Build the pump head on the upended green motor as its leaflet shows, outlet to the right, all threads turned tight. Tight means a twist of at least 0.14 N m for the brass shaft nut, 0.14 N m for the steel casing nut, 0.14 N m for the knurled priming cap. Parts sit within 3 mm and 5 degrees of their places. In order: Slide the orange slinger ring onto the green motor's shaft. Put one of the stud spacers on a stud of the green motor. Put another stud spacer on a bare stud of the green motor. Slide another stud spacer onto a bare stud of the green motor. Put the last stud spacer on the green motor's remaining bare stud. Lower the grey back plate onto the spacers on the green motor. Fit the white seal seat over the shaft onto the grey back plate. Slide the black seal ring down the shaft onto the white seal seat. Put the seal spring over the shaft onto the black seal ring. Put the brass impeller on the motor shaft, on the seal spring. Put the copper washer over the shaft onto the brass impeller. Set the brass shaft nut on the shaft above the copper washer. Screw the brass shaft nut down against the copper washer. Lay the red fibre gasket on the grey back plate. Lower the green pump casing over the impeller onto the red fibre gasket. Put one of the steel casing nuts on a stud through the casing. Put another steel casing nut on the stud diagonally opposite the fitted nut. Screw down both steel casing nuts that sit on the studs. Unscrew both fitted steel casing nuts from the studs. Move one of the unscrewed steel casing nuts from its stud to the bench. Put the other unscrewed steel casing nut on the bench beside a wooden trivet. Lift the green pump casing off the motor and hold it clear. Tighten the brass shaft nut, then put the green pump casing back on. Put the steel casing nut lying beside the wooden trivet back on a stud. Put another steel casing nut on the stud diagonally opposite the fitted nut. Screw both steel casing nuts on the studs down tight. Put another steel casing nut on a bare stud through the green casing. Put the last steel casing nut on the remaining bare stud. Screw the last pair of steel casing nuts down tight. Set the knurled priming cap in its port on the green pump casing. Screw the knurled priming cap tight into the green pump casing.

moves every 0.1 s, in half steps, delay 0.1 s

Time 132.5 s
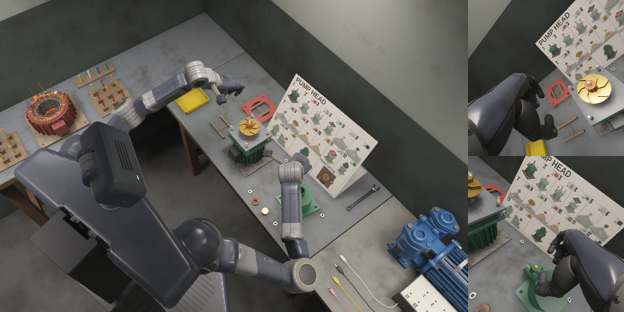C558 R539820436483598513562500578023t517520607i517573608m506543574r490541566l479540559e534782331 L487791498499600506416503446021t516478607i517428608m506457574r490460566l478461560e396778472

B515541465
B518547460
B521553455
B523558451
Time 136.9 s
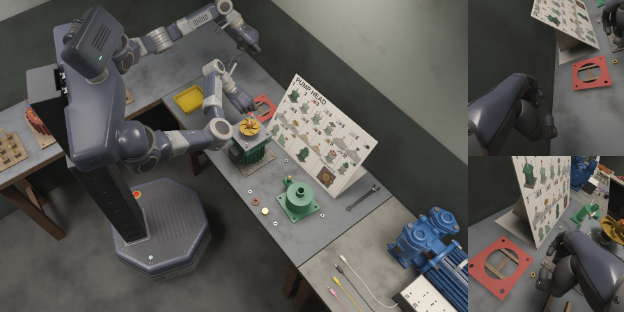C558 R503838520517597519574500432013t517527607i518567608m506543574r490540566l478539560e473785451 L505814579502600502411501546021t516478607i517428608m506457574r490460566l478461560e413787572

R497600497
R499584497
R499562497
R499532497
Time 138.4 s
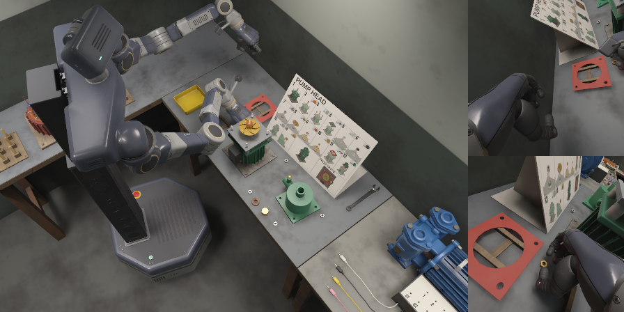C558 R503859520517597519574500433013t517527607i518567608m506543574r490540566l478539560e467791453 L505814578502600502411501546021t516478607i517428608m506457574r490460566l478461560e412787572

R499504497
R500516496
R500524496499500497500t500505500i500495500
R500520496
R499512497i500495500
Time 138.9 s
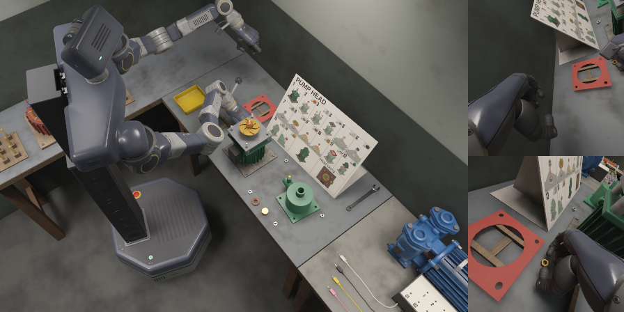C558 R503862520518597519574500433011t517528607i518566608m506543574r490540566l478539560e465792454 L505814578502600502411501546021t516478607i517428608m506457574r490460566l478461560e413787572

R499506497i501495500
Rt500501500i500495500
Rt500502500i500495500
Rt500500499i500499499
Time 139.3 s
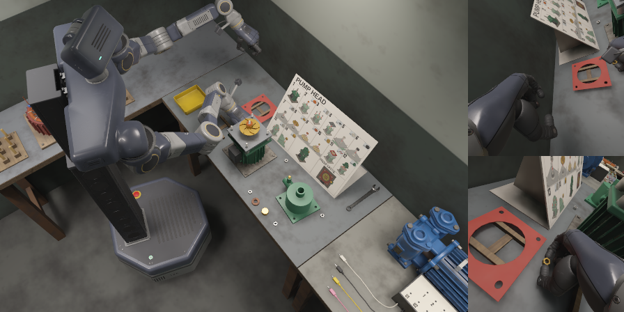C558 R503864520518597519574499433004t517532607i518559608m506543574r490540566l478539560e464793454 L505814578502600502411501546021t516478607i517428608m506457574r490460566l478461560e413787572

Rt501502498i501497497m500500499r500500499l501500499
Rt501506497i501494496m500500497r500500497l501500497
Rt501508496i502492496 Lt500501501i500497501m500500501
Rm500500497r500500497l501500497 Lt501510509i499484506m499495512r500500504l501500501
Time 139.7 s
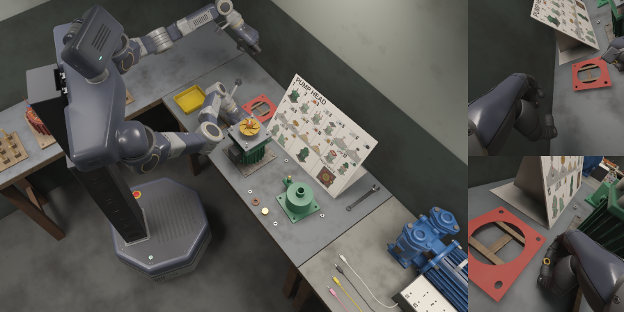C558 R503864520518597519574499433002t518533606i518558607m506543573r490540565l479539559e464793454 L505814578502600502411501546021t516478607i517428608m506457574r490460566l478461560e413787572

Rt501508496i502491496m500500497r500500497 Lt501528514i501464506m498475533r499490529l501502513
Rm500500497r500500497l500500498 Lt500543506i503454499m497436537r495454548l497480540
Rm500500497r500500497l500500498 Lt497545490i505462493m499423519r495423535l492437538
Rt501508496i500491495m500500497r500500497l500500498 Li504479492m500446500r499428508l489416506
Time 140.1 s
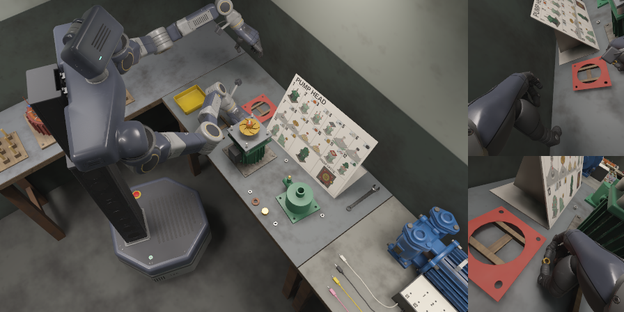C558 R503864520518597519574499433002t518534606i520558608m506543569r490540561l479539555e464793454 L505814578502600502411501546082t517507621i517391615m504429610r489448600l479461580e413787572

Lt499514490m501475493l491439483
Rm500500497r500501498l500501498 Li501498499m500490496r502483492l499474481
Lt501502498r501491494l501493492
R499478497 Lr500494496
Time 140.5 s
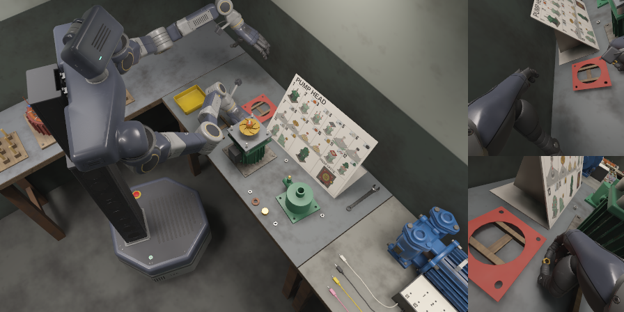C558 R503864520518597519574499433002t518534606i518558608m506543566r490540558l479540553e464793454 L505814578502600502411501546096t515536607i521370607m504372610r487375608l468377587e413787572

R499444497m500501498r499501499l500501499 Lm500500499
R499412497e534476486
R499396497e537466489
R499390497m500501500r500501499l500501499e531464493
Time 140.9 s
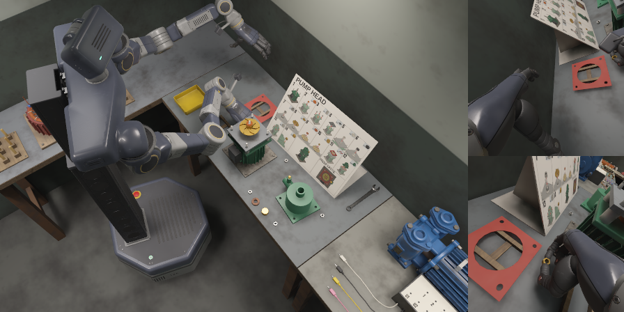C558 R503853520518596519574499433002t518534606i518558608m506544563r490542557l478541552e469790452 L505814578502600502411501546096t515536607i521370607m504370608r487369604l469375583e413787572

R498388499e525462497
R500388496499496502500e527460498
R506390491499492502500e529458492
R515402484500484500500e532462479
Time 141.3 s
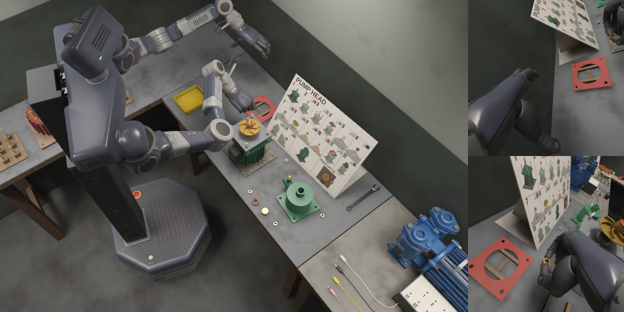C558 R503829520518597519575499434003t518534606i518558608m506545563r490542556l478542551e475782450 L505814579502600502411501546096t515536607i521370607m504370608r487369604l469375583e413787572

R522422477500474500500
R529446471500466500500
R532468470500464500500
R532482470500462500500
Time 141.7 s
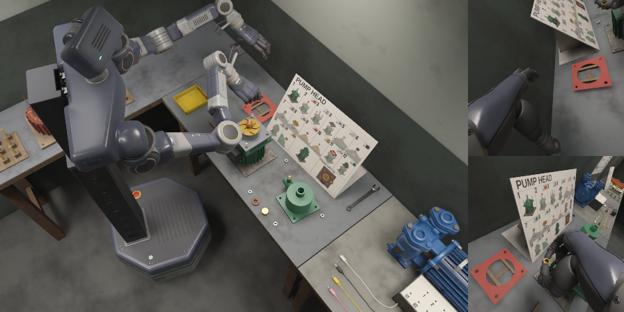C558 R508812516514597522586500448003t518534606i518558608m506545563r490542556l478542551e483776442 L505814578502600502411501546096t515536607i521370607m504370608r487369604l469375583e413787572

R527484470500462500500
R524484469500464500500e520496430
R518484466500464500500e516494429
R511484463500462500500
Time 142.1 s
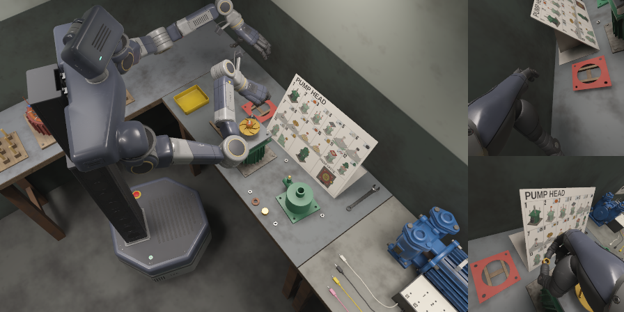C558 R514808510507597524597499474003t518534606i518558608m506545563r490542556l478542551e488776427 L505814578502600502411501546096t515536607i521370607m504370608r487369604l469375583e412787572

R503482460502462501500
R498484458502462501500
R491484458500464500500
R483484456500464500500e494500431
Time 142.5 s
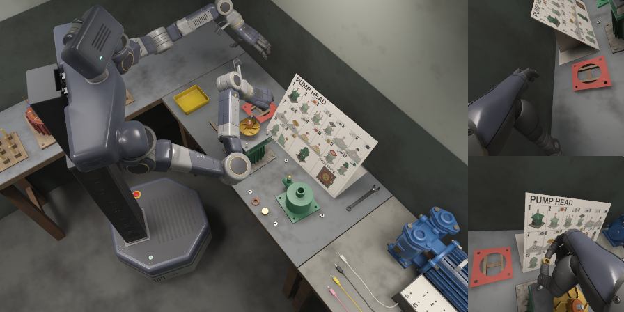C558 R515805502500597526600500503003t518534606i518558608m506545563r490542556l478542551e489777411 L505814578502600502411501546096t515536607i521370607m504370608r487369604l469375583e412787572

R478482454500462500500
R472482452500462500500
R468484450500462500500
R468484450500462500500
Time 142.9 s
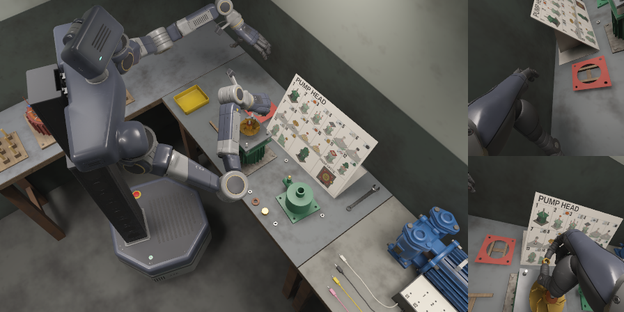C558 R511801492493597524595499530003t518534606i518558608m506545563r490542556l478542551e487777396 L505814578502600502411501546096t515536607i521370607m504370608r487369604l469375583e412787572

R469486453499464502500
R475500462499470502500e478504452
R484520476502482501500
R492526488502492501500
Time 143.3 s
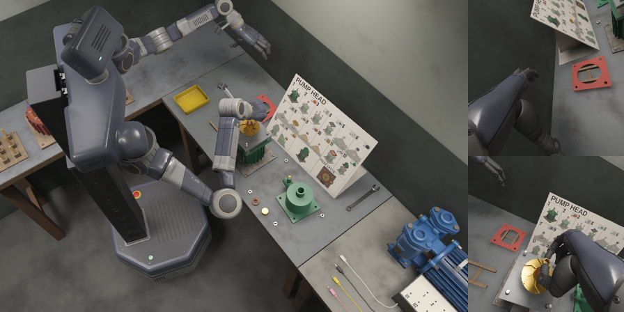C558 R504799482487597521584499554003t518534606i518558608m506545563r490542556l478542551e482779383 L505814578502600502411501546096t515536607i521370607m504370608r487369604l469375583e413787572

hold
hold
R498500499497500501500
hold
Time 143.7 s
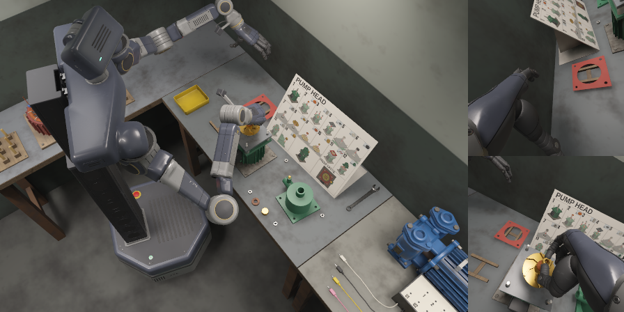C558 R504803481486597522582499557003t518534606i518558608m506545563r490542556l478542551e479781381 L505814578502600502411501546096t515536607i521370607m504370608r487369604l469375583e413787572

R498498499500500500500
R499498497503500497500
R503500499509500493500
R503504499509500493500
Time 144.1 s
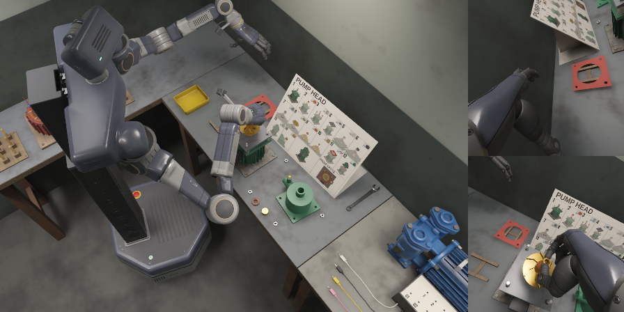C558 R504803481486597522582499557003t518534606i518558608m506545563r490542556l478542551e479781381 L505814578502600502411501546096t515536607i521370607m504370608r487369604l469375583e413787572

R501506498
R499508497
R499512497
R498512499
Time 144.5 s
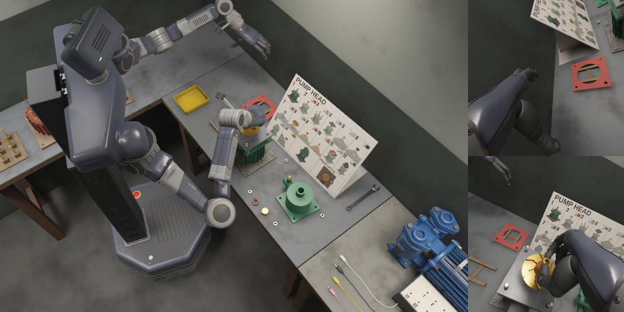C558 R504805481489596525582494557003t518534606i518558608m506545563r490542556l478542551e476785379 L505814578502600502411501546096t515536607i521370607m504370608r487369604l469375583e413787572

R498512499
R499510497
R499504497
hold
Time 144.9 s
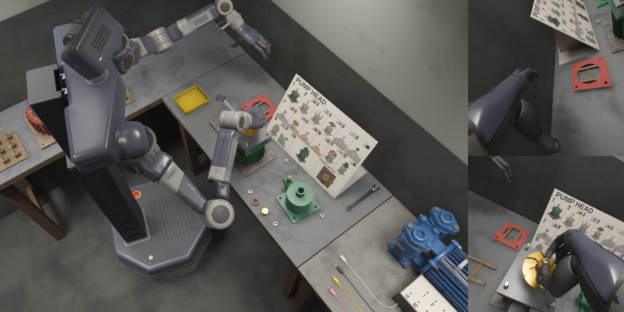C558 R504807481489596525582494557003t518534606i518558608m506545563r490542556l478542551e475786379 L505814578502600502411501546096t515536607i521370607m504370608r487369604l469375583e413787572

hold
Rt500504498i501495497
Rt500501500i500499500
Rt500498500i500501500
Rt500496501i500503500
Rt500496500i499504500
Rt500496500i499506500m500499503r500499502l500499501
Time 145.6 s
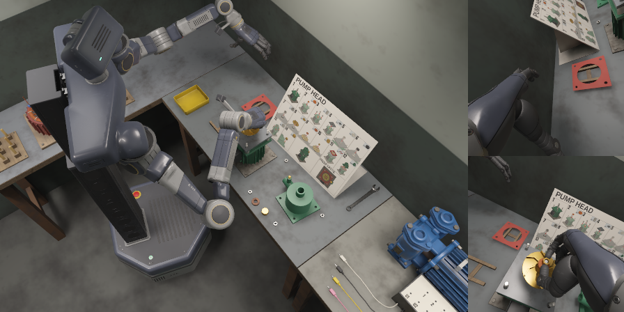C558 R504807481489596525582494557008t518530607i518561608m506545563r490542556l478542551e475786379 L505814578502600502411501546096t515536607i521370607m504370608r487369604l469375583e413787572

Rt500499500i500504500m500499507r500497503l501497503
Rm500498507r500499506l500499504
R493500506497500501500t500502500i501497499m500500508r500499508l501499507
R485500516493500506500t500507497i501492496m500500503r500500505l501500504
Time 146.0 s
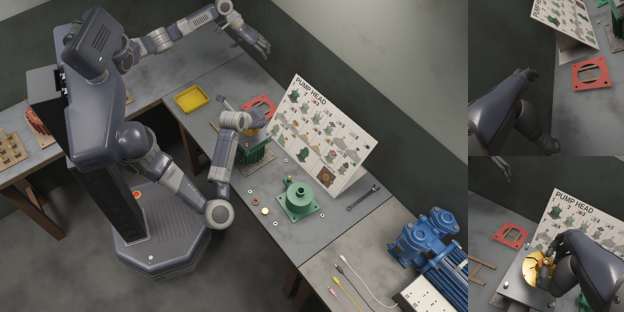C558 R504807481489596525582495557009t518529607i518564608m506543571r490540563l478540556e476786380 L505814578502600502411501546096t515536607i521370607m504370608r487369604l469375583e413787572

R480500511493500508500t500503499i500497499m500500503r500500503l501499504
R476500497t501508497i501494497m500500499r500501499l501500500e506490500
R484498485t500498501i500500501m500500501r500500501l500500501e496496490
R511498483t500503499i500496499m500500499r500500499l500500499e494498489
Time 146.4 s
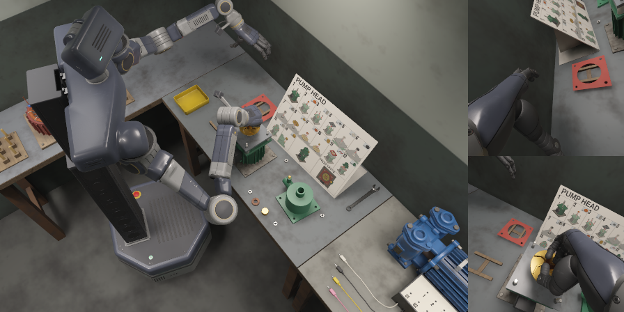C558 R500808482485597521582500557000t518536604i519558605m506543573r490540565l479539558e478784382 L505814579502600502411501546096t515536607i521370607m504370608r487369604l469375583e413787572

R522500477t499496502i499504502m500500502r500500501l500500501
R518500462i499505502r500500501
R528500462i498507502
R552502482
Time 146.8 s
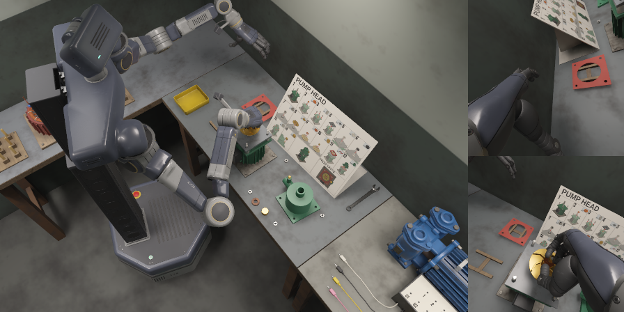C558 R500807481484596522580500559006t518533606i519563609m506543574r490540566l479539559e476784379 L504814580502600501411501546096t515536607i521370607m504370608r487369604l469375583e412787572

R554502496i499501500
R504500510i500498499
R478498523t500501500
R479496537i500498499e517492526
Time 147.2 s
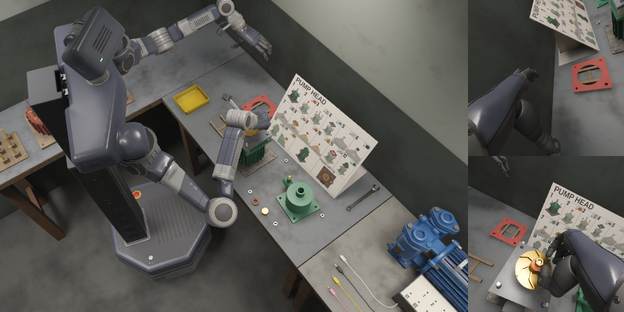C558 R507808480485597521582500557006t515532606i518563608m507543575r490540566l479539559e477784380 L507814577502600502412501547096t515536607i521370607m504370608r487369604l469375583e413787572

R473498530t504501501
R454502507i500499500
R457502493t513502500
R500500483t505501499
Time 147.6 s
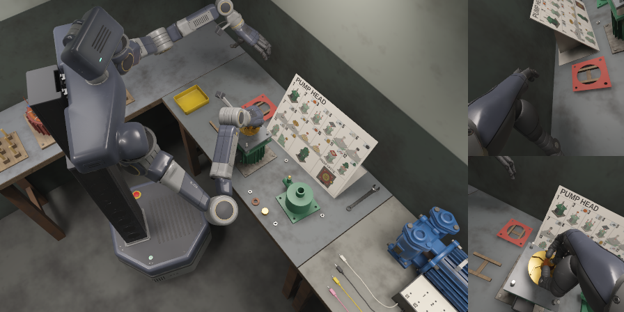C558 R501808482485596522582500558006t516532607i518562608m507543575r490540566l479539559e478784382 L506814578502600502411501546096t515536607i521370607m504370608r487369604l469375583e413787572

R519500475t501500500
R515500463t498499500
R518500471i500498499
R530500499t499500500i501495498e512488507
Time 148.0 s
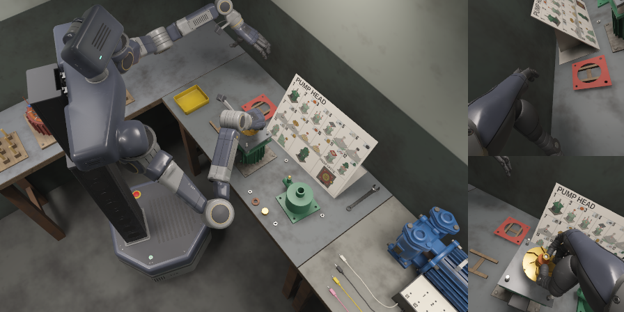C558 R504808478485597521582500557007t518532606i517565609m507543575r490540566l479539559e475785378 L505814579502600502411501546096t515536607i521370607m504370608r487369604l469375583e412787572

R526498521
R495498524i500499500
R479498524i500501500
R480500533
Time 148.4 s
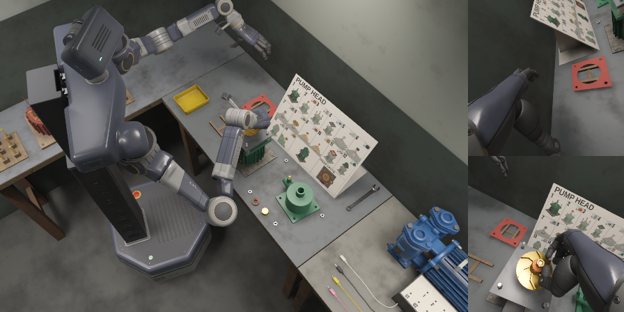C558 R507807481486597521582500557005t512533605i518561607m507543575r490540566l479539559e478783381 L506814578502600502411501546096t515536607i521370607m504370608r487369604l469375583e413787572

R473500528t507499501
R451502508
R452502496
R484498491t511499502
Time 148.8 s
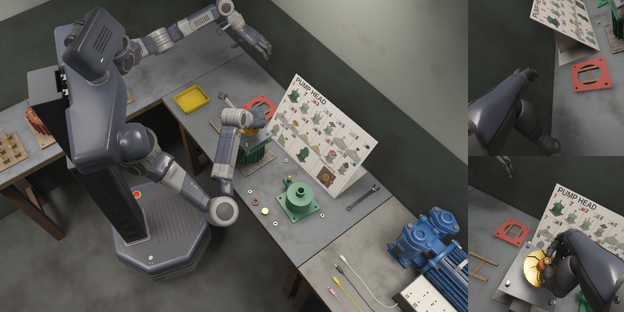C558 R502808482485596522582500558006t515532606i518562607m507543575r490540566l479539559e478784381 L506814578502600502411501546096t515536607i521370607m504370608r487369604l469375583e413787572

R513498477t501500500i500499500e494492483
R514500465t498500500
R521500470
R533500498i500495498
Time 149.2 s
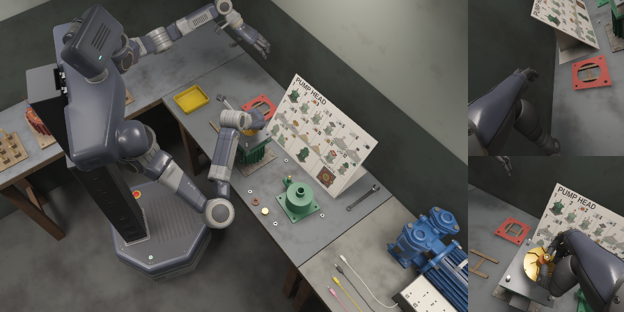C558 R503808478485597521582500558007t518532606i518565609m507543575r490540566l479539559e476784378 L505814579502600502411501546096t515536607i521370607m504370608r487369604l469375583e412787572

R526498521i500497499
R493498523i500499500
R478498523
R480498533i500501500
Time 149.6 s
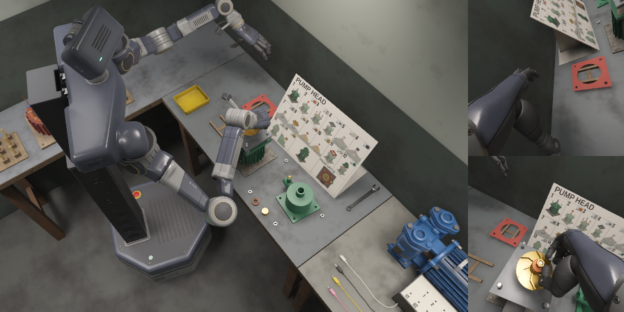C558 R507808481486597521582500557005t512533605i518561608m507543575r490540566l479539559e478783381 L506814578502600502411501546096t515536607i521370607m504370608r487369604l469375583e413787572

R473500528t507500501
R453502509t509500501e497504497
R452502496t513499502
R489500491
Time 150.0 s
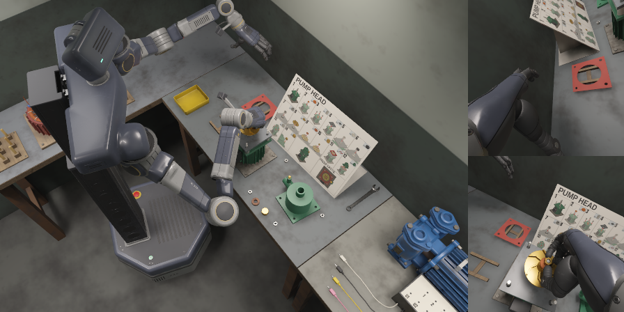C558 R502808482485596522582500558006t516532606i518562608m507543575r490540566l479539559e478784381 L506814578502600502411501546096t515536607i521370607m504370608r487369604l469375583e413787572

R516498476t501500500i500499500
R513498462t497500500
R516500470
R530500501500500500500i500495499
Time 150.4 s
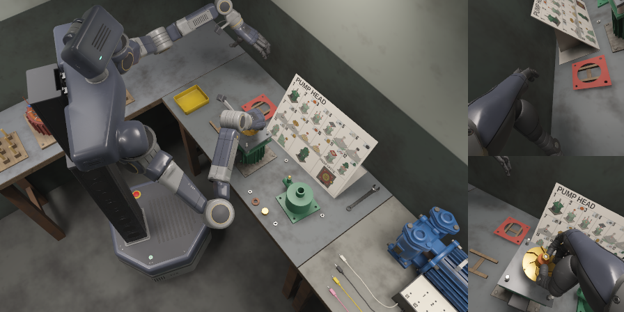C558 R504808478485597521582500557007t518532607i518565609m507543575r490540566l479539559e476784378 L505814579502600502411501546096t515536607i521370607m504370608r487369604l469375583e412787572

R525498523
R495500524i500499500
R478500523i500501500e510494513
R480498533t503500500
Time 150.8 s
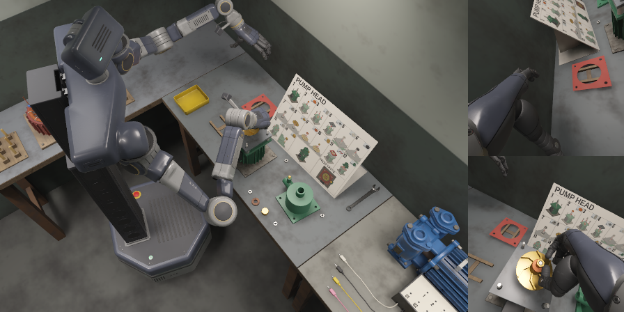C558 R507808480486597521582500557004t514533606i518561608m507543575r490540566l479539559e478784380 L506814578502600502411501546096t515536607i521370607m504370608r487369604l469375583e413787572

R473500528
R451502508t509499501
R451500493
R481498492t512498502
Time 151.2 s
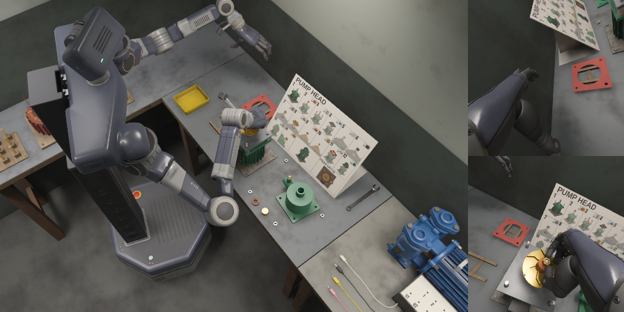C558 R502808482485596522582500558005t515533606i518562608m507543575r490540566l479539559e478783381 L506814578502600502411501546096t515536607i521370607m504370608r487369604l469375583e413787572

R513498477t502500500i500499499
R512500464t499500500i500498499
R505500461
Rt498500500i500495498
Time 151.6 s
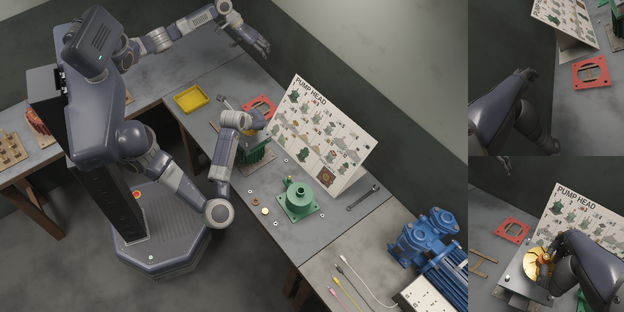C558 R503808478486597521582500557007t519532606i517565609m507543575r490540566l479539559e476784378 L505814579502600502411501546096t515536607i521370607m504370608r487369604l469375583e412787572

R494498493i501496498
Ri500499500
Ri500501501
hold
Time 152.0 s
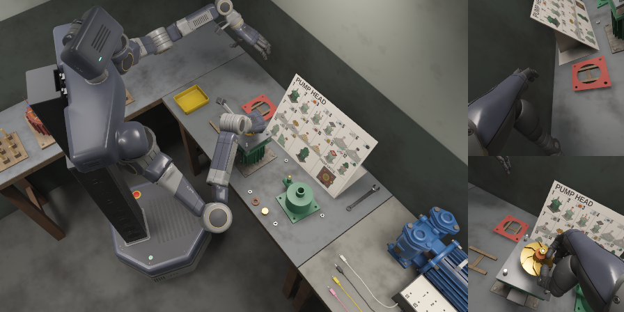C558 R503808476485597521582500557005t517532606i518561607m507543575r490540566l479539559e474785376 L505814578502600502411501546096t515536607i521370607m504370608r487369604l469375583e413787572

hold
R499500497
hold
hold
hold
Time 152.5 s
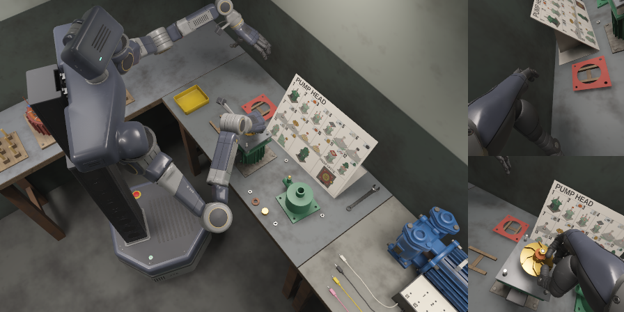C558 R503808476485597521582500557006t517532606i518562608m507543575r490540566l479539559e474785376 L505814578502600502411501546096t515536607i521370607m504370608r487369604l469375583e413787572

R522500515e517488516
R540500529
R517498528
R482498518
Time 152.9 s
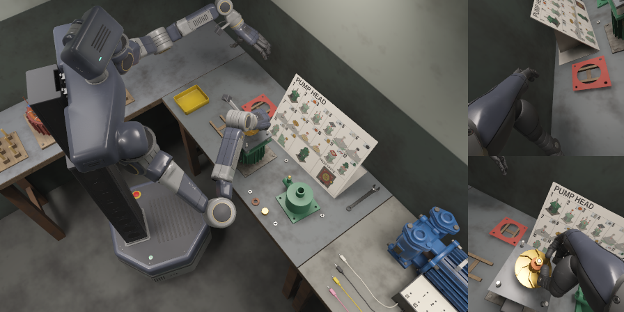C558 R508808480485597521582500557006t517532606i518562608m507543575r490540566l479539559e477783379 L505814578502600502411501546096t515536607i521370607m504370608r487369604l469375583e413787572

R475498524
R478498534t505499501
R462500519
R447500498e488508487
